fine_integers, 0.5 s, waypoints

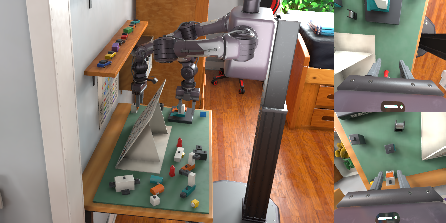R 576 -114 73, 0 0 -100, 6 100 0, 40. L 297 49 139, 0 0 -100, -100 -5 0, 51. Base. Camera 95 1689 954, 16 -88 -45, -98 -20 4
57630,-11431,7302,-982,-31376,12,3960,29681,4878,13886,-22774,21628,41,5081,0,0,0

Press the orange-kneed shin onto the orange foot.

60746,-11703,4459,-991,-31421,92,3360,29712,4957,13926,-22772,21627,47,5081,-11,5,-1
